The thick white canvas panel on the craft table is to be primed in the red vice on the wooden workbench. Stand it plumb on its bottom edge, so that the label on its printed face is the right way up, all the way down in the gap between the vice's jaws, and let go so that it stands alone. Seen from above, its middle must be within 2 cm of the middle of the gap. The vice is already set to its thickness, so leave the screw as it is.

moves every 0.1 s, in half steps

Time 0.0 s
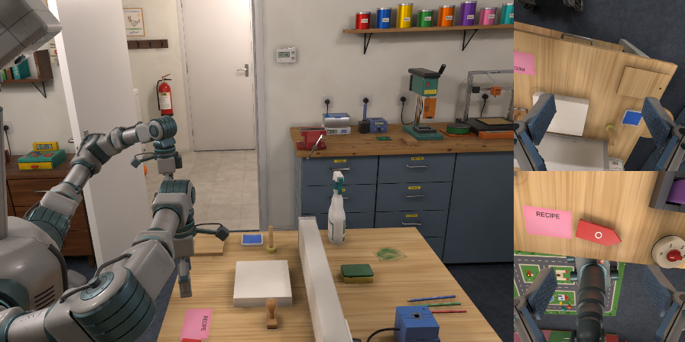C519 R453636456499600499517499401096e439591377 L426622557500600500482500598096e354593591

R497502497 L497502497
L497500497 B502504498
B508514492
B515527484
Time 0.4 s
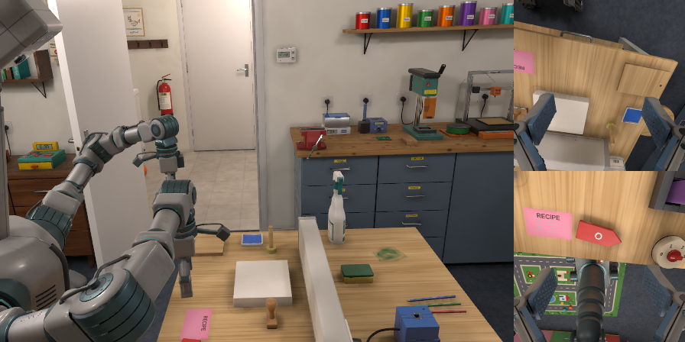C519 R454636457500600500515500401096e440591379 L429621558500600501484499599096e357593593

B522538478
B526545474
B528549472
B528547472
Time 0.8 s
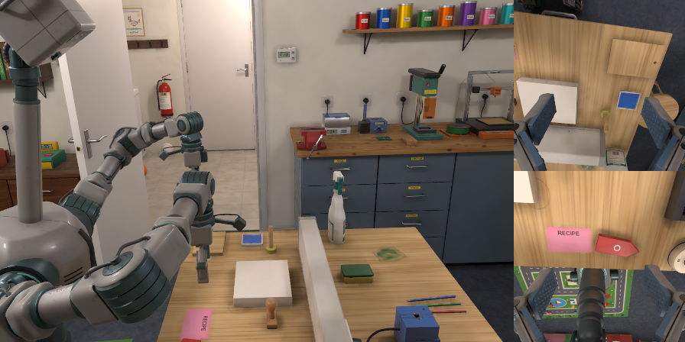C519 R463636472499600499507499400096e442591393 L446622575500600499492501600096e375594612

B525541474
B519532480
B513521487
hold
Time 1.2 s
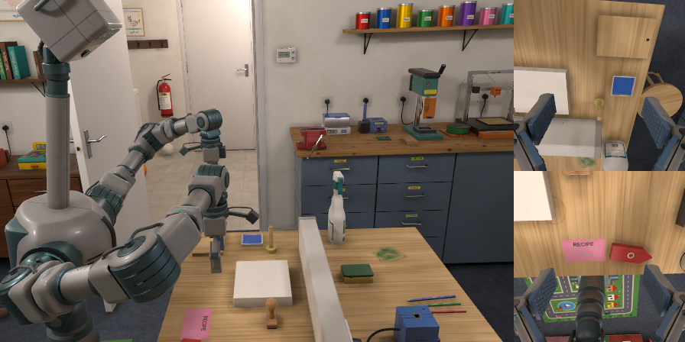C519 R469636480499600498502498400096e443591401 L458623584500600499497501600096e392592625

hold
hold
hold
hold
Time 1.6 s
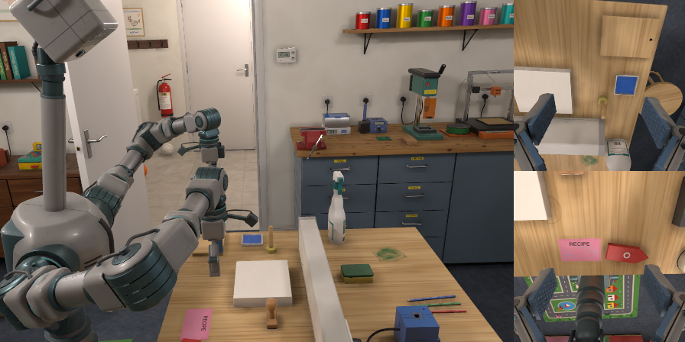C519 R469636476499600499502499400096e443591400 L457621580500600500497500600096e392592625

hold
hold
hold
hold
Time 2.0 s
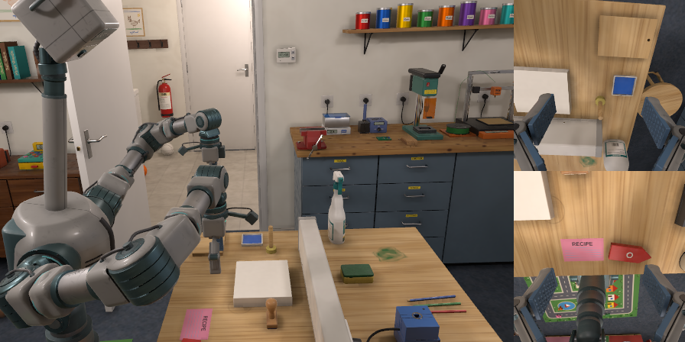C519 R469636479499600499502499400096e444591402 L457622582500600499497501600096e392593626

hold
R492500484 L499510485501500497495 B500500500
R487498468 L499522473500500494480
R478494448 L501538453501500489500
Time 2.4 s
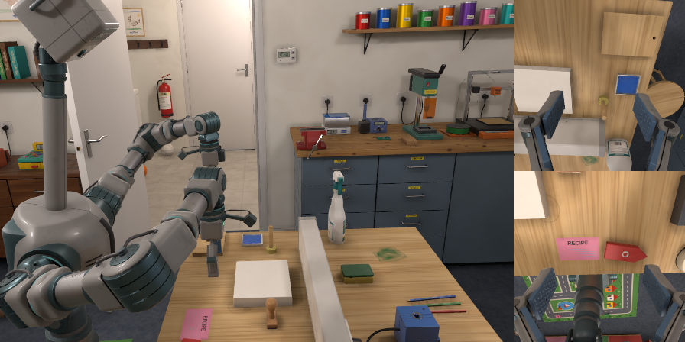C519 R467636474499600499502499400096e443591399 L458625578503600500497500600076e392593626

R472492429 L506552435500500487479
R467490414 L506560422499502485500
R465490408e461514435 L506564418499502484475
R465490408 L508564417499500484500
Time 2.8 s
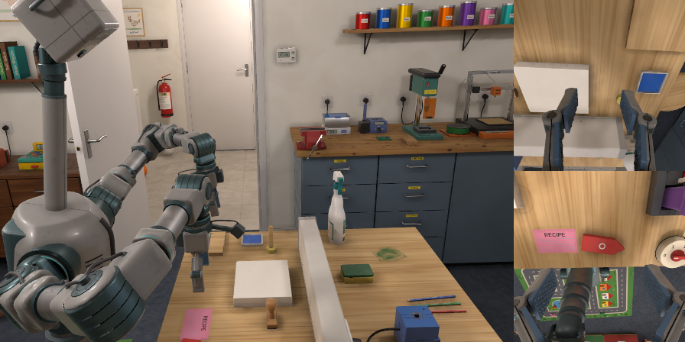C519 R462634458500600499502499400096e434593383 L460637564513599501498499600051e398592624

R465488408 L506564418499500484476
R465488408 L507564420499502484500
R466490410 L507564420498502482475
R467490414e451522455 L507564420498502482500e576486443
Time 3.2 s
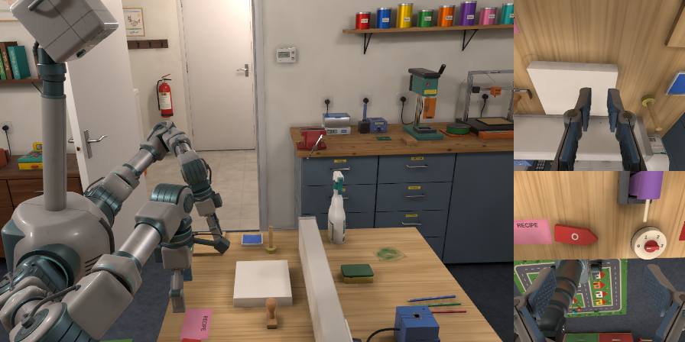C519 R454631436500600500502500400096e421599368 L462653545527596502498499600012e409589617

R470490422 L507566420499502484481e582488435
R477494442498500501500 L505568433497500486500e578504438
R485496463 L504574448497500491500e571518447
R492498484 L501576472
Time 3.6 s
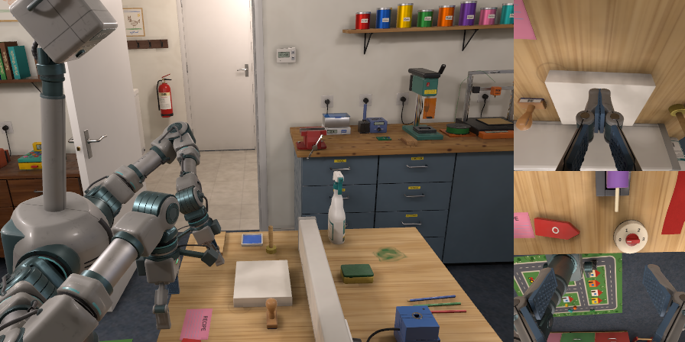C519 R450630424500600499502499400096e410602360 L464669531534594502498499600000e424588604

L499572490
L497556499
L497536503
L497518503
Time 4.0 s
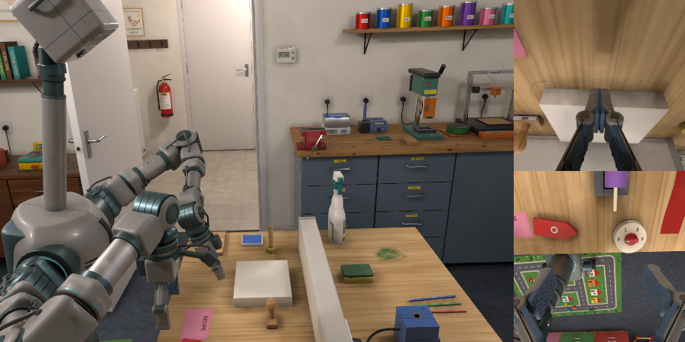C519 R450630424499600499502499400096e410602360 L465679531535594501498500600000e430594602

L496506501
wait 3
L496502501
R495500504
R493500504
L496502501
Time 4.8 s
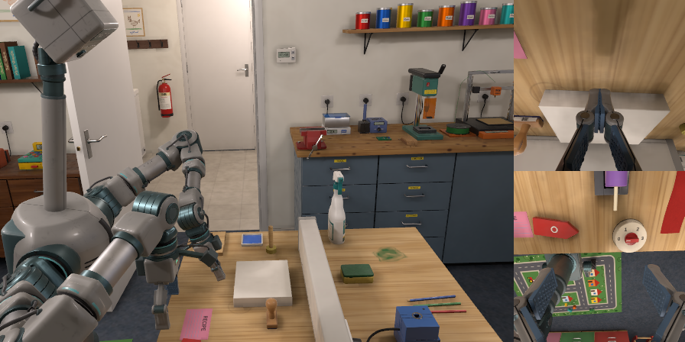C519 R450630424499600499502499400096e410602360 L464679531535594501498500600000e430594602

hold
hold
L499512503
L503522503499502498500
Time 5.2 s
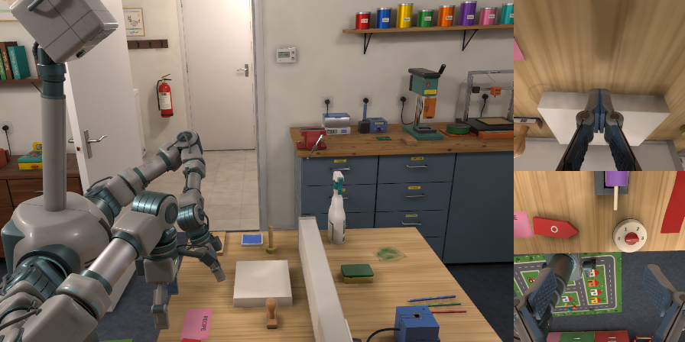C519 R450630424499600499502499400096e410602360 L465681531535594501498500600000e430595602

L512532504501502496500
L523536505501500496500
L535528503e519544500
L543514503499500498500
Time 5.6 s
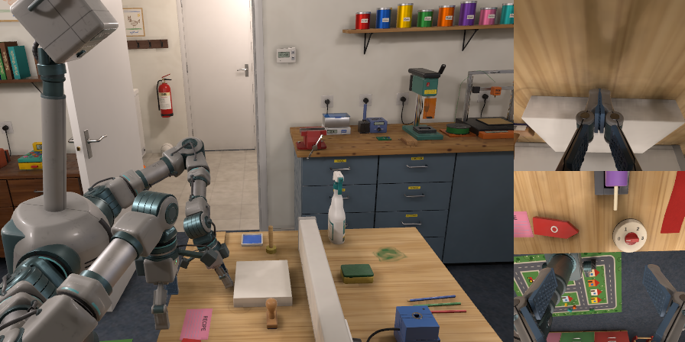C519 R450630424499600499502499400096e410602360 L471687532537593501498499600000e433601602

L547506503
L549502503
L539500502
L523500501
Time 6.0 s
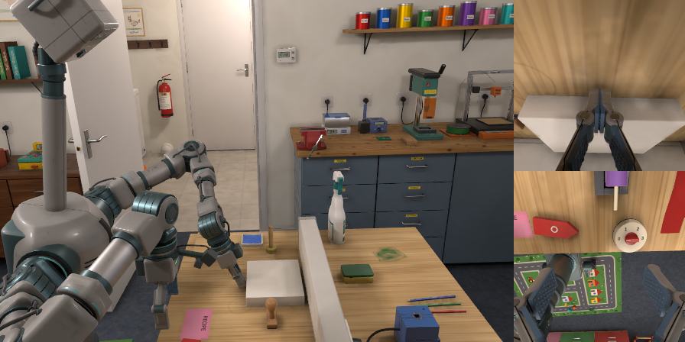C519 R450630424499600499502499400096e410602360 L481687532537593501498499600000e434603601

L508502499
hold
hold
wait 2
L499500503
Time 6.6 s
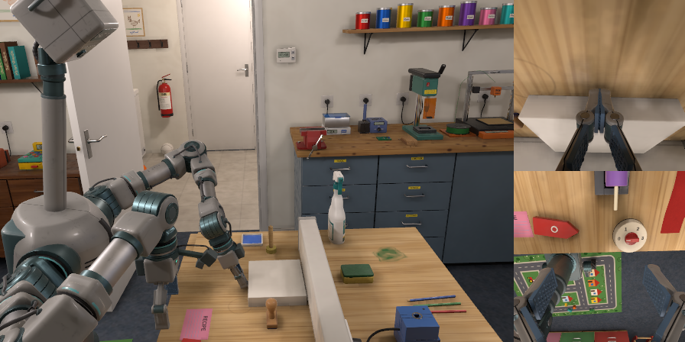C519 R450630425499600499502499400096e410602360 L482687532537593501498500600000e435603600

L503500501
L507502502
L509504501
L509502501
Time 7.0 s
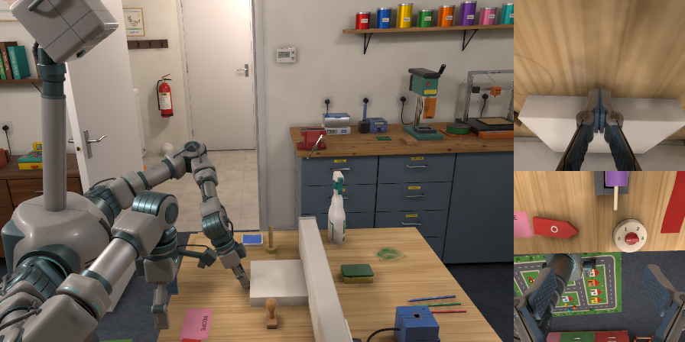C519 R450630424499600499502499400096e410602360 L483687532537593501498500600000e435604600

R496502501 L498502501
hold
hold
hold
hold
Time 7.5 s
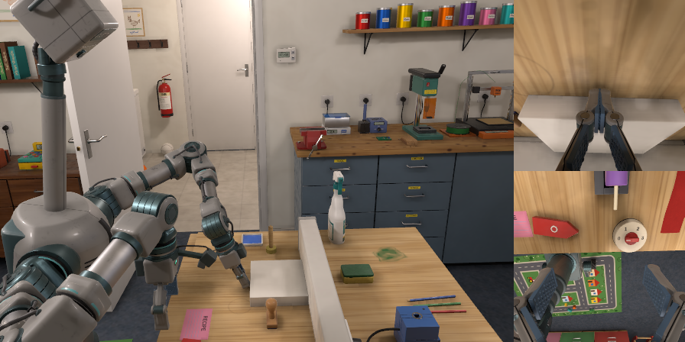C519 R449630424499600499502499400096e410602360 L483687532537593501498500600000e435604600

hold
L498498501
L501488502
L503476501499500503500
L507454502500500506500
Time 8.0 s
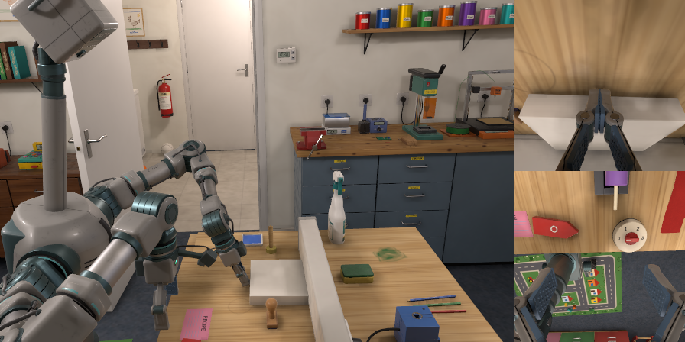C519 R449630424499600499502499400096e410602360 L483685532536593501499500600000e434603601

R499500503 L513436502501498510500
L526424502501498510500
L539420502499500511500e507476477
L554424503499500511500e516482467
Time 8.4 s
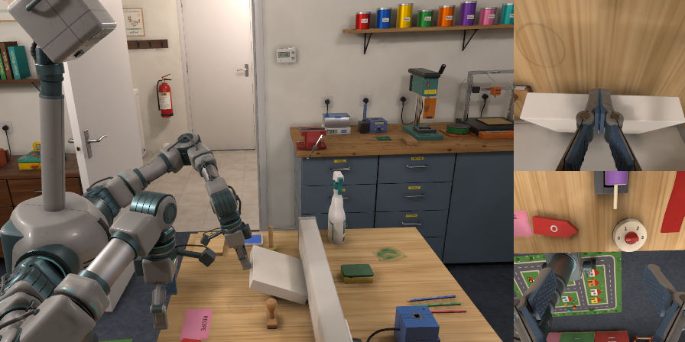C519 R449630424499600499502499400096e410602360 L485671532526597501498499600000e432595599

L569432504499498511500e526490458
L582446504499498511500e535500448
L588462504499498509500e545512439
L592480505499498509500e552520428
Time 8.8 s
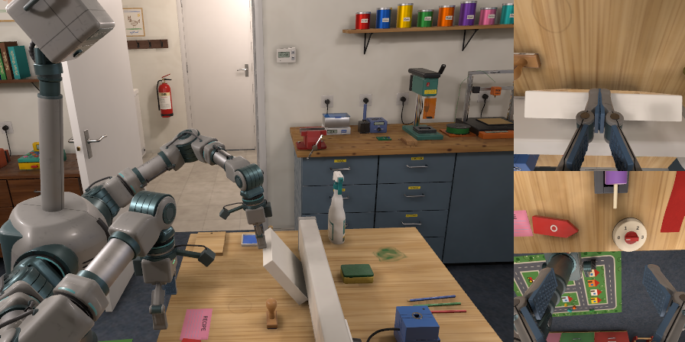C519 R449630424500600499502499400096e410602360 L500651532513599500499500600000e436592591

L590496506502498512500
L587510507502498512500
L577520508500498513500
L558528508501498510500
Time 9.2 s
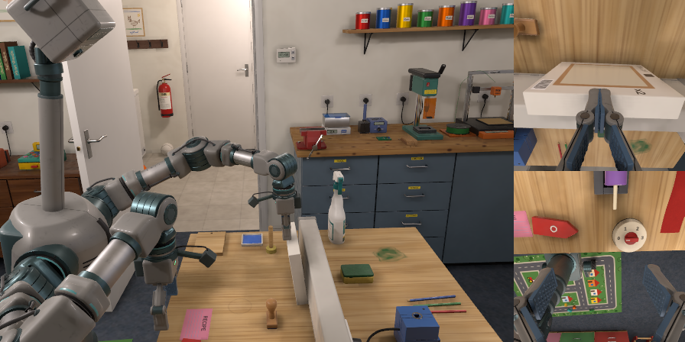C519 R449630424499600499502499400096e410602360 L516646532505600500499500600000e445595575

L536532507501500510500
L515532508
hold
L505532509502498499500
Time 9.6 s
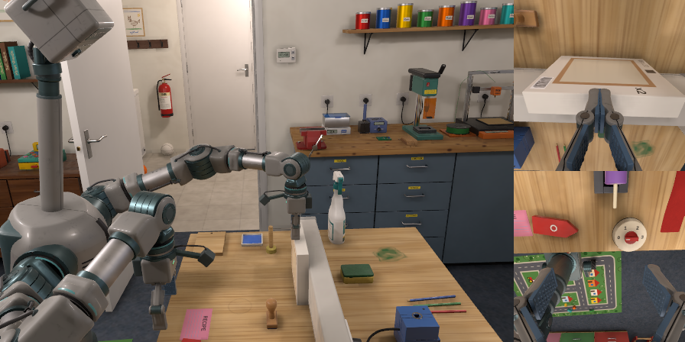C519 R449630424500600499502499400096e410602360 L522646532500600500499500600000e449598568

hold
hold
L503526508
L502518506502500499504
L501504504499504498500
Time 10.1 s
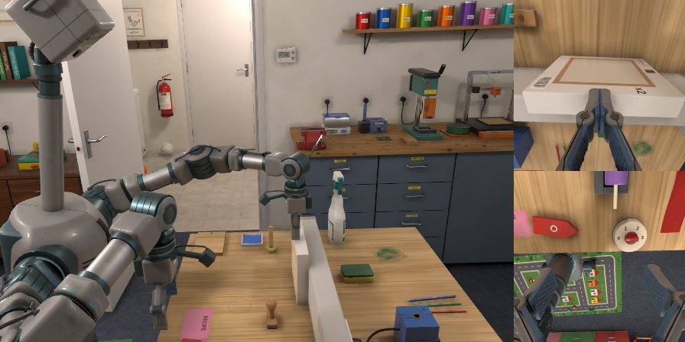C519 R449630424499600499502499400096e410602360 L523646532500600500499500600000e448598568

L499492503497512497512
L495486504494530494500
L492484507490550489518e499506504
L496492512487564485500
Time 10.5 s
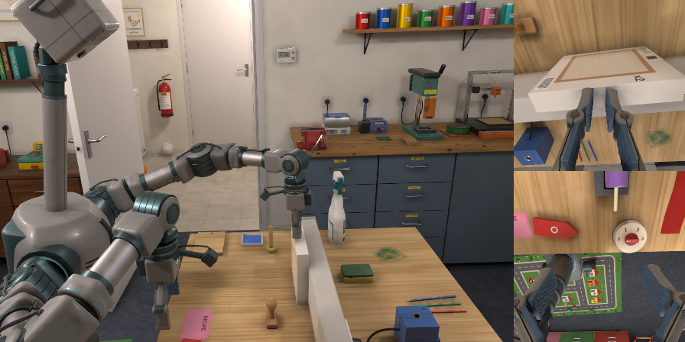C519 R450630424499600499502499400096e410602360 L524644532503600496516503599015e447596573

L499500515484572482520
L501506516482578483500
L500506519482578483520
L499504517482578485500e511538496
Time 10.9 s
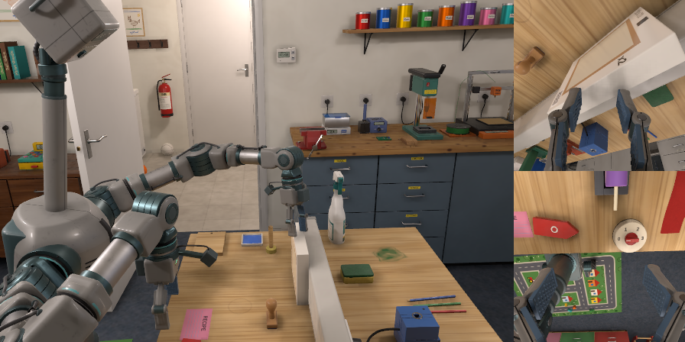C519 R450630424499600499502499400096e410602360 L525643535509598480567508574043e444601583

L497504516482578485519
L496506514484574484500
L496512514484568484510
L496524508487552487500
